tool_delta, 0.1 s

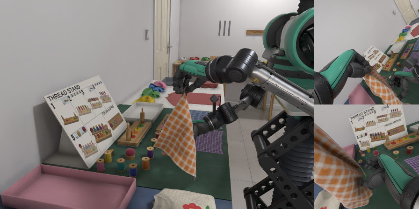R 70 391 766, -50 57 -65, -79 1 61, 42, tips 15 18 124, 21 75 125, 4 76 125, -13 76 122, -27 78 109. L 86 180 729, -34 82 46, 49 58 -65, 0, tips 16 -43 125, 21 -53 126, 3 -47 126, -13 -47 122, -27 -49 109. Base. Camera 496, 0 30 95, 100 -1 0

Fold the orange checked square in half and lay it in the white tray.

R505500509500500500499t500500500i500499500m500500500r500501500l499499500 L500500500t501482493i499511496m501506497r500500500l500500500 B500500500
